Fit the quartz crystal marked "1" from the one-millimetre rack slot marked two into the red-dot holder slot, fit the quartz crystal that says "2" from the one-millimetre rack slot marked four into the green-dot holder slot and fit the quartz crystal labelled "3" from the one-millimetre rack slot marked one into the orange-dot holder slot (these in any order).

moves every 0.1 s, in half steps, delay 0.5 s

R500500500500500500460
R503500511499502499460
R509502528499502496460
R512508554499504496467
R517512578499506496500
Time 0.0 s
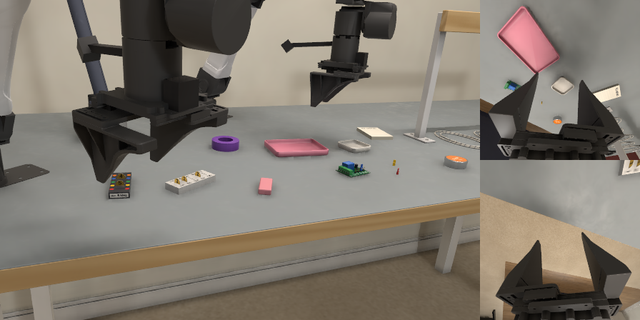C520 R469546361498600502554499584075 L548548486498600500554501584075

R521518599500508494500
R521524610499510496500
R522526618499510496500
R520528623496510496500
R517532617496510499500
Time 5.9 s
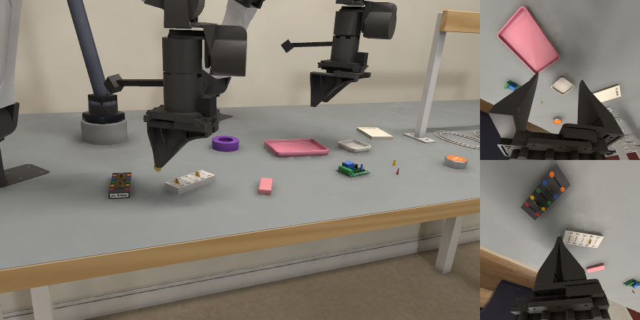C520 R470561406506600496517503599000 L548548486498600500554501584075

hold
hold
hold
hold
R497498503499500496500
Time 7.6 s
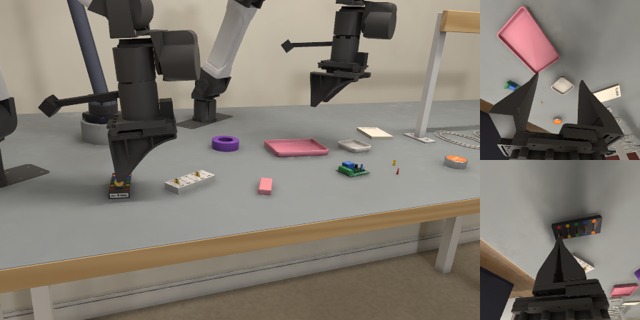C520 R458565401512599496474507596000 L548548486498600500554501584075

hold
R497508503500504503500
R496514501500502506500
R494520500500502508500
R496518501499498507500
R503512503499494504500
R506508503499492501500
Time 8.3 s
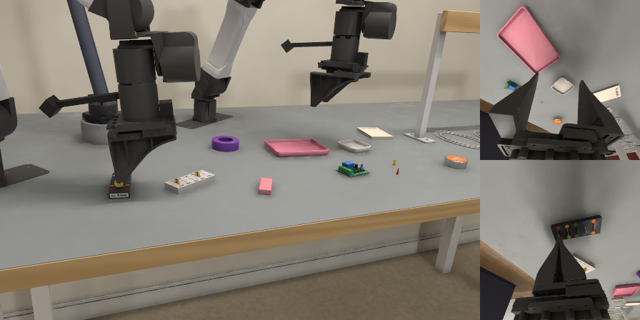C520 R457566401512599496476507597000 L548548486498600500554501584075

R506510503
R507510504500496500500
hold
hold
hold
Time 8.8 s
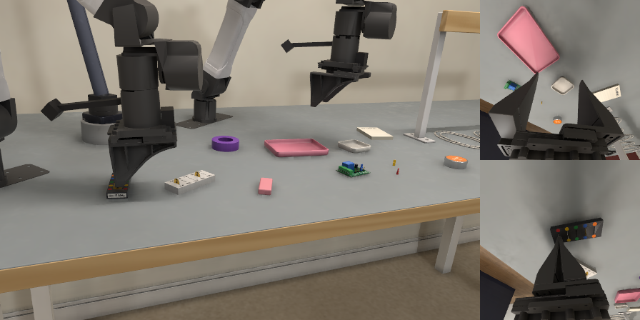C520 R457568402508600496475506597000 L548548486498600500554501584075

hold
hold
hold
hold
hold
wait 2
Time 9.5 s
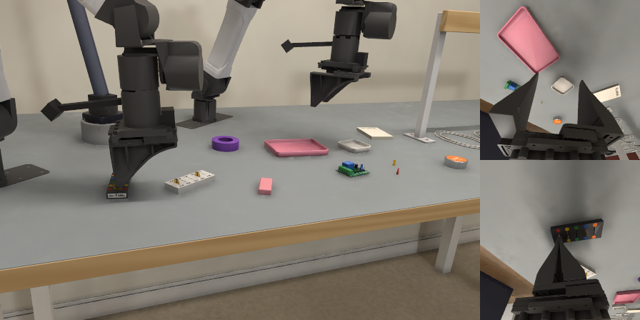C520 R457568402508600495473507596000 L548548486498600500554501584075

R504504501501498499512
R501500501501500499500
hold
R503500503
hold
hold
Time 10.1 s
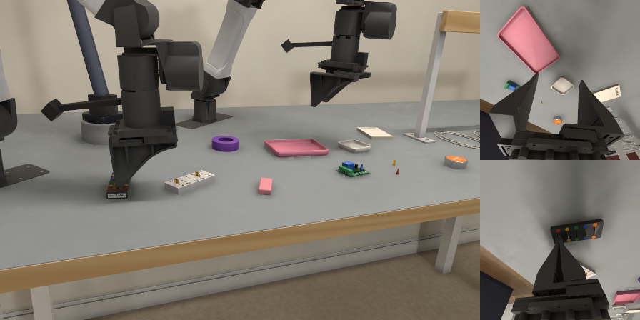C520 R457568402508600495473507596000 L548548486498600500554501584075

R501490501499498499500
R500480500
R503470500500500497500
R513466504500506494500
R527472512500520497500
R541478523501536501500
R563490536503556503500
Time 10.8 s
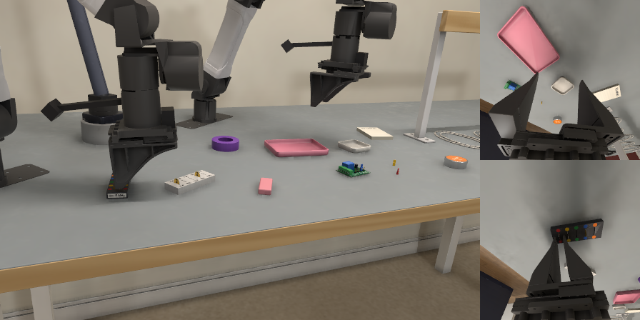C520 R457568402508600495473507596012 L548548486498600500554501584075

R579500548503572503500
R589508558506582503500
R590512562506582503500
R581514557506576503500
R569514547504562501500
